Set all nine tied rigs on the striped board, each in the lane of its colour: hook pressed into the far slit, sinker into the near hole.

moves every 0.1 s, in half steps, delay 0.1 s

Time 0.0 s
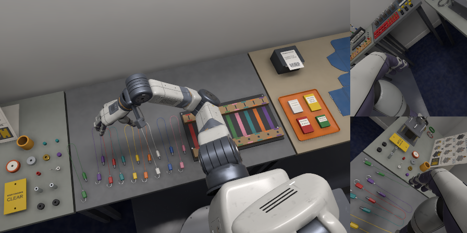C564 R451718345500600500403500475096t515488623i521606624m504606625r487607622l472604602e530725372 L410701222500600500597500525096t515512623i521394624m504394625r487393622l472396602e484658161

hold
R500506500 L500506500
R500520500e500518500 L500520500e500518500
R500536500e500536500 L500536500e500536500
R500544500e498546500 L500544500e500546500
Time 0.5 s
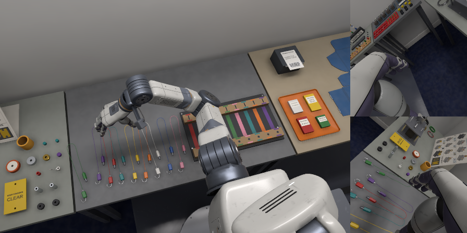C564 R451721345500600500403500475096t515488623i521606624m504606625r487607622l472604602e530727372 L410704222500600500597500525096t515512623i521394624m504394625r487393622l472396602e484659161

R498538500e496542503 L498538500e500542500
R500526500e496528503 L500526500e500528500
hold
hold
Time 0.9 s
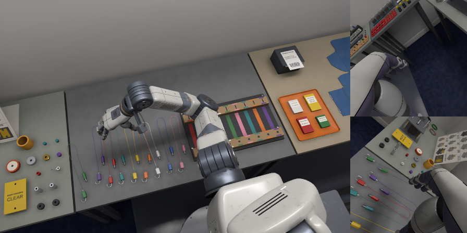C564 R451728345500600500403500475096t515488623i521606624m504606625r487607622l472604602e530735372 L410711222500600500597500525096t515512623i521394624m504394625r487393622l472396602e484667161

hold
hold
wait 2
Li499500500m500505500r500501500
R500500500 Li497500500m500529496r500518501l500505503
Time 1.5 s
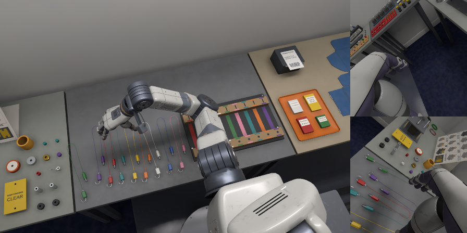C564 R451728345500600500403500475096t515488623i521606624m504606625r487607622l472604602e530735372 L410711222500600500597500525096t515512623i521394624m504394625r487393622l472396602e484667161

Li496500500m501553477r501547490l503533506
Li495500500m502551460r502562461l507560489
Lm502529457r502542450l507556459
Lm501509473r501515459l502527455
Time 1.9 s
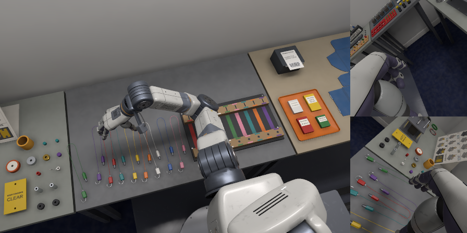C564 R451728345500600500403500475096t515488623i521606624m504606625r487607622l472604602e530735372 L410711222500600500597500525076t515512623i517395624m505447602r488444608l476434607e484667161

Lm500501490r501502482l501504471
Lm500501497l500499490
Lr500500498l500499497
Ll500499499
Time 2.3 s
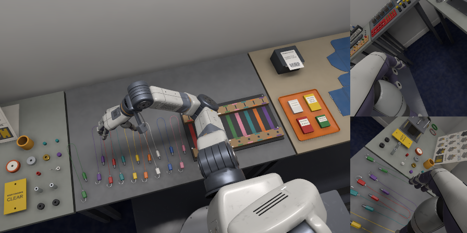C564 R451728345500600500403500475096t515488623i521606624m504606625r487607622l472604602e530735372 L410710222500600500597500525072t515512623i515395624m506456576r490460567l479462561e484667161

Rm500498500
Ri498500500m500481499r500489501l500498501
Ri496500500m500456485r500458494l502476507
Ri495500500m502446462r502437467l506446496
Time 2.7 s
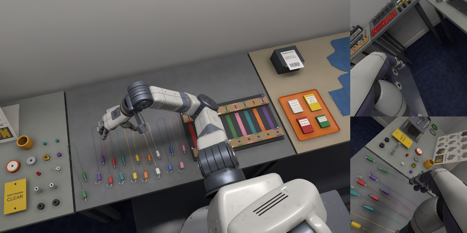C564 R451728345500600500403500475096t515488623i520606624m504593625r487598623l472602604e530735372 L410710222500600500597500525071t515512623i515395624m506457575r490460566l478461560e484667161

Rm502461457r503451448l507440468
Ri498500500m502484470r502479458l505464455
Rl501490466
Rm500499494
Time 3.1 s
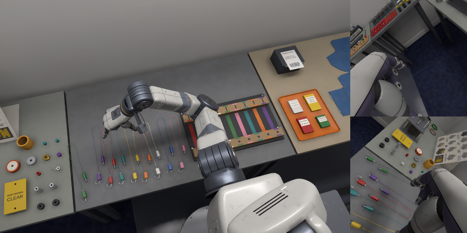C564 R451728345500600500403500475072t515488623i516605624m506544579r490539572l479538569e530735372 L410710222500600500597500525071t515512623i515395624m506457575r490460566l478461560e484667161

Rm500500496r500500498l500502495
Rr500500498l500501497
Rr500500498l501500498 B500500498
Rr500500498 B501500493
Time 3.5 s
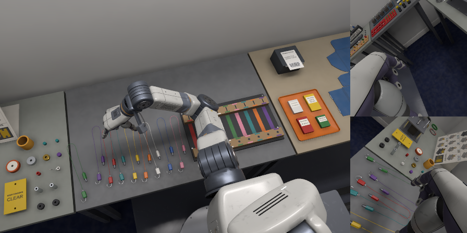C564 R451728345500600500403500475072t515488623i515606624m506544575r490539569l478539560e530735372 L410711222500600500597500525071t515512623i515395624m506457575r490460566l478461560e484667161

B503500485
B504500477
Rr500501499 B505500468
B507500460
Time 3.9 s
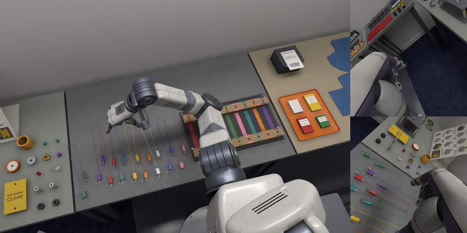C564 R455728350500600500402500480072t515488623i515606624m506544575r490539567l479539560e534735373 L408711230500600500598500520071t515512623i515395624m506457575r490460566l478461560e480667164

B509501453
B510501446
B511501439
B512502435
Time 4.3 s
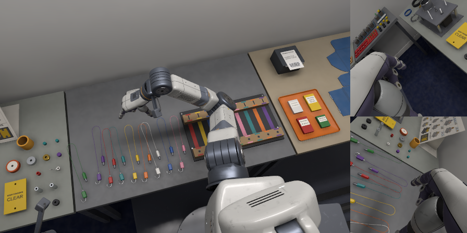C564 R467728364500600500400500495072t515488623i515606624m506544575r490540567l479539560e548735375 L402711252500600500600500505071t515512623i515395624m506457575r490460566l478461560e465667176

B513503430
B513504425
B514505421
B515506419
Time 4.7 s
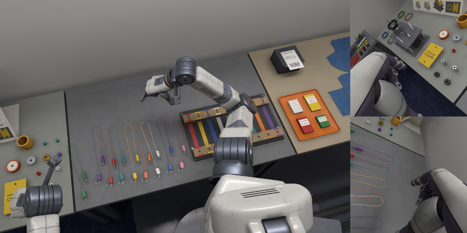C564 R487728380500600500401500517072t515488623i515606624m506544575r490540567l479539560e568735373 L400711285500600500599500483071t515512623i515395624m506457575r490460566l478461560e445667196

B515507417
B515508417
B514509418
B513510418
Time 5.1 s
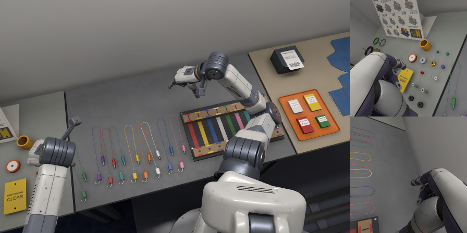C564 R514728390500600500409500540072t515488623i515606624m506544575r490540567l479539560e591735364 L406711320500600500591500460071t515512623i515395624m506457575r490460566l478461560e428667222

B512510421
B511510425
B509510428
B508510432
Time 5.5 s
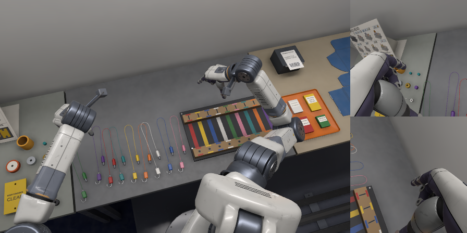C564 R542728392500600500421500561072t515488623i515606624m506544575r490540567l479539560e611735349 L420711349500600500579500439071t515512623i515395624m506457575r490460566l478461560e419667249

B507509437
B506509443
B505508450
B504506458
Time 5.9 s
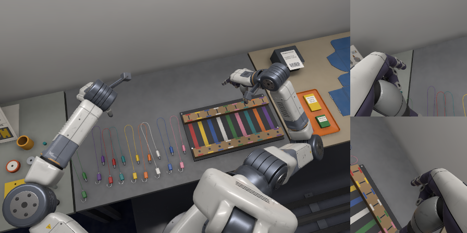C564 R564728388500600500433500574072t515488623i515606624m506544575r490540567l479539560e624735332 L437711367500600500567500426071t515512623i515395624m506457575r490460566l478461560e416667271

B502505465
B501504473
B502503481
B501502490
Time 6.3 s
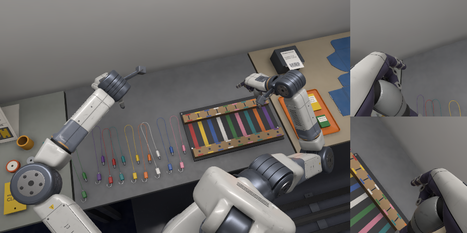C564 R576728383500600500441500581072t515488623i515606624m506544575r490540567l479539560e630735321 L447710376500600500559500419071t515512623i515395624m506457575r490460566l478461560e417667284

hold
hold
hold
hold
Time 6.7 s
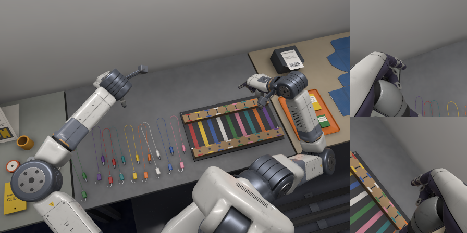C564 R576728383500600500442500581072t515488623i515606624m506544575r490540567l479539560e631735319 L447710376500600500558500419071t515512623i515395624m506457575r490460566l478461560e417667285

hold
hold
hold
hold
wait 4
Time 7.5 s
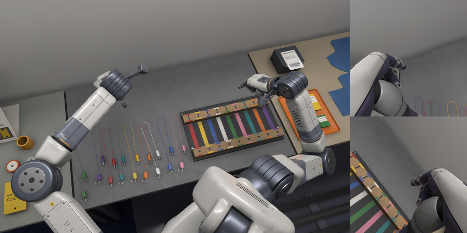C564 R576728383500600500442500581072t515488623i515606624m506544575r490540567l479539560e631735319 L448711377500600500558500419071t515512623i515395624m506457575r490460566l478461560e417667285

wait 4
L502500500
L504502499499500496500
L508506499499500492500
L512508498498500488500e498500498
L518510498498500484500e497496496
L524512495497500480500e497496496
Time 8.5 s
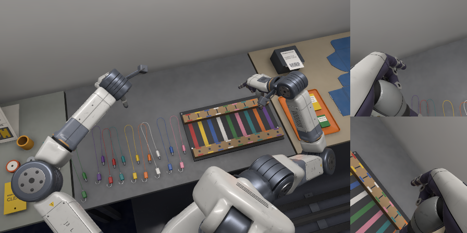C564 R576728383500600500442500581072t515488623i515606624m506544575r490540567l479539560e631735319 L449711376505600499558497419071t515512623i515395624m506457575r490460566l478461560e417668285

L529514494495500476500e497500496
L533512494494500473500e498502498
L538512495496498468500e496504497
L542510494495496462500e493506495
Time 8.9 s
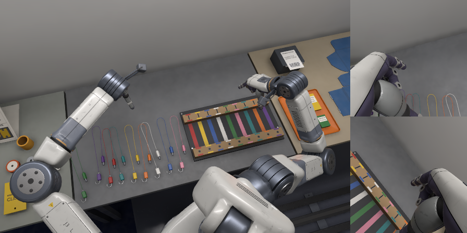C564 R576728383500600500442500581072t515488623i515606624m506544575r490540567l479539560e631735319 L456714375520598496557485419071t515512623i515395624m506457575r490460566l478461560e417668285

L546506494494496458500e493504495
L550500493494494456500e493506495
L552496493494492452500e493504495
L554490495493490448500e493504493
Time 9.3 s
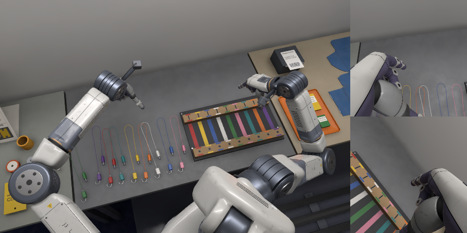C564 R576728383500600500442500581072t515488623i515606624m506544575r490540567l479539560e631735319 L466715374546589494553467422071t515512623i515395624m506457575r490460566l478461560e415668284

L552482499493488444500e493504493
L553472501492484441500e493504495
L549462506490480437500e491506491
L542456511489478435500e491506491
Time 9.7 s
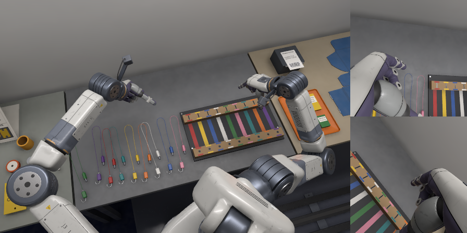C564 R576728383500600500442500581072t515488623i515606624m506544575r490540567l479539560e631735319 L478710373576565496543445428071t515512623i515395624m506457575r490460566l478461560e414669283

L532448516487474433500e491508491
L523440521487472431500e491506491
L512434527485468429500e491506491
L497430535484464427500e491508493
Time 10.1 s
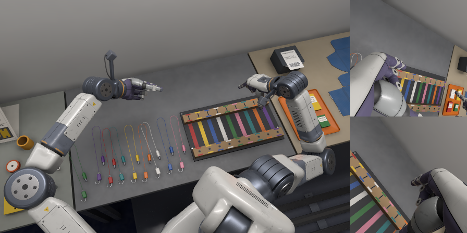C564 R576728383500600500442500581072t515488623i515606624m506544575r490540567l479539560e631735319 L486699377597524508524424440071t515512623i515395624m506457575r490460566l478461560e412670281

L481430541482462426500e491506491
L464434547480460426500e490506489
L446438552476456425500e491508491
L430448552474454425500e488510487
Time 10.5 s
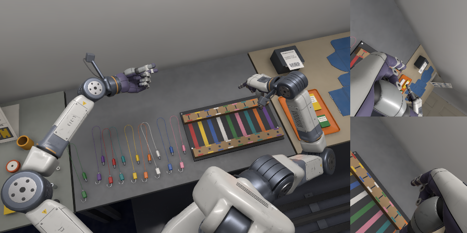C564 R576728383500600500442500581072t515488623i515606624m506544575r490540567l479539560e631735319 L483683386592477533495412453071t515512623i515395624m506457575r490460566l478461560e411671279

L414458554472452425500e488510485
L402472551470452425500e491508491
L389488549468450424500e490508489
L384506542466450426500e490506489
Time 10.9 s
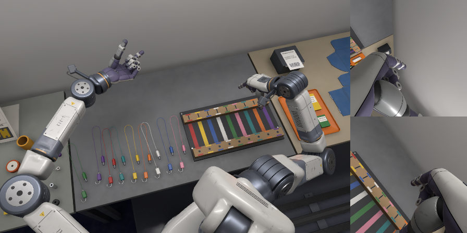C564 R576728383500600500442500581072t515488623i515606624m506544575r490540567l479539560e631735319 L465673398554448566463415463071t515512623i515395624m506457575r490460566l478461560e409673277

L379524534462450426500e490508489
L380540526460450427500e490510489
L383558516458452427500e490510489
L390572505458452427500e490510487
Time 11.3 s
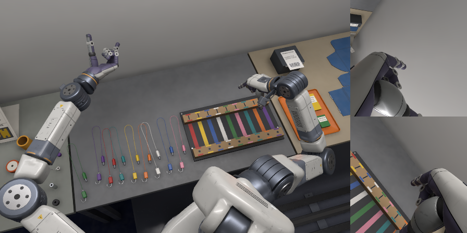C564 R576728383500600500442500581072t515488623i515606624m506544575r490540567l479539560e631735319 L439677406500454589435433465071t515512623i515395624m506457575r490460566l478461560e407674275

L398582491456454427500e490508487
L413592481454456429500e492504489
L423602470453458432500e493504491
L430608457451458436500e490508487
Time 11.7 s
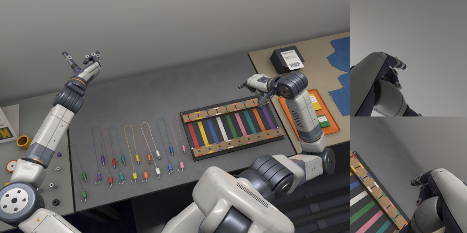C564 R576728383500600500442500581072t515488623i515606624m506544575r490540567l479539560e631735319 L416694405457493590420458458071t515512623i515395624m506457575r490460566l478461560e405675272

L428622441446458443500
L423636419439458452500
L422644399432462461500
L432636384429472469500e487520480
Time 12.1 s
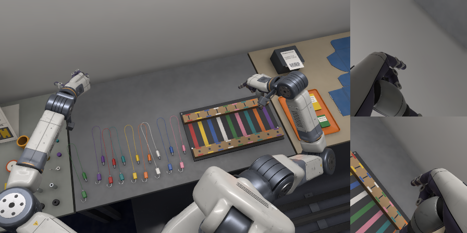C564 R577728383500600500442500581072t515488623i515606624m506544575r490540567l479539560e631735319 L401721393440544567420473446071t515512623i515395624m506457575r490460566l478461560e403678269

L447620378432482473500e490514483
L461602374436488474500
L475588376440494472500
L486572381446498471500e489522481
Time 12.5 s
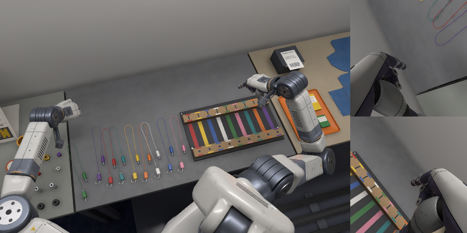C564 R576728383500600500442500581072t515488623i515606624m506544575r490540567l479539560e631735319 L390747368445579528422464449071t515512623i515395624m506457575r490460566l478461560e400682265

L497556387451500468500e492516483
L504542393457502467500e492512483
L509530404461504467500e494516487
L511518414468506468500e494514487
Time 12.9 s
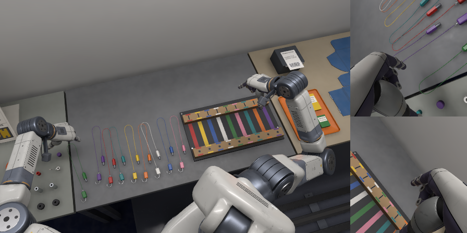C564 R576728383500600500441500581072t515488623i515606624m506544575r490540567l479539560e631735319 L389760343464593499414466461071t515512623i515395624m506457575r490460566l478461560e398686261

L514512423472506469500e495514491
L513504432476506471500e496508486
L512502440480506472500e497512490
L510498450485504476500e497508490
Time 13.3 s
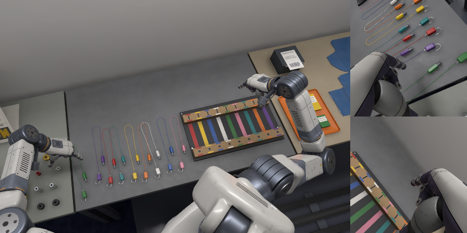C564 R576728383500600500442500581072t515488623i515606624m506544575r490540567l479539560e631735319 L393763326484597480407479471071t515512623i515395624m506457575r490460566l478461560e397688258

L509496459487504478500e497510496
L508496467489504481500e499506494
L507496475492504485500
L506496481494502489500
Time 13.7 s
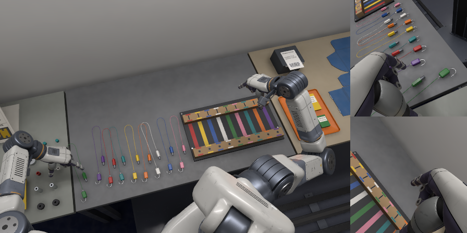C564 R576728383500600500442500581072t515488623i515606624m506544575r490540567l479539560e631735319 L395762317499596472403492475071t515512623i515395624m506457575r490460566l478461560e396690256

L502496488
L501498494497500496500
hold
hold
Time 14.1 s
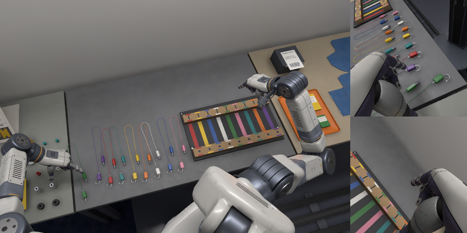C564 R576728383500600500442500581072t515488623i515606624m506544575r490540567l479539560e631735319 L396761314504595469403496476071t515512623i515395624m506457575r490460566l478461560e396691255

hold
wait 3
R496502501
R490506501498498502500
R482512504497496506500
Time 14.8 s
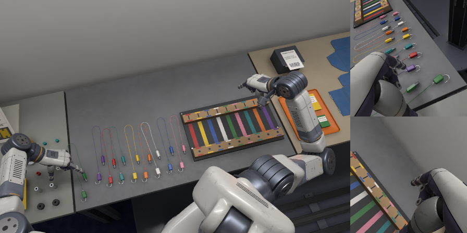C564 R576728383500600500441500581072t515488623i515606624m506544575r490540567l479539560e631735319 L396761314504595469403497476071t515512623i515395624m506457575r490460566l478461560e396691256

R474516505495494511500e485516506
R467520506492492513500e479522511
R459524508492490513500e476522513
R448528507490488515500e473522512
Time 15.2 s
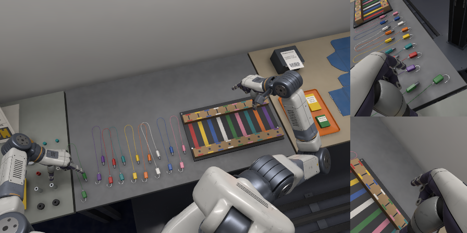C564 R570731384493600495438499578072t515488623i515606624m506544575r490540567l479539560e629737320 L396761314504595469403497476071t515512623i515395624m506457575r490460566l478461560e396691256

R436530506488488520500e468526514
R426530506489486522500e462528519
R416532503487484522500e457530522
R405530500487480522500e451528525
